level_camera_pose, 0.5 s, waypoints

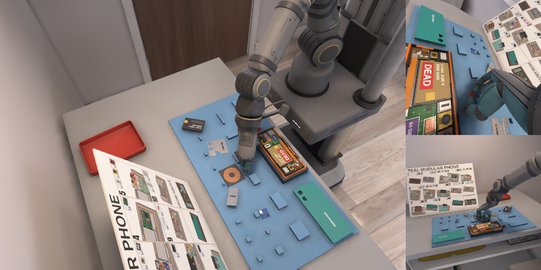R 97 663 389, 14 98 10, -33 14 -93, 7, tips 14 25 91, 15 52 91, 6 37 54. Base. Camera 1490, -3 81 59, 100 4 0
R524666347514598510467514407007t500500500i500500500m500500500 B500500500

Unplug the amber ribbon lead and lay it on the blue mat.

R524661347514598510467514407010t500499500i500503500m500500506
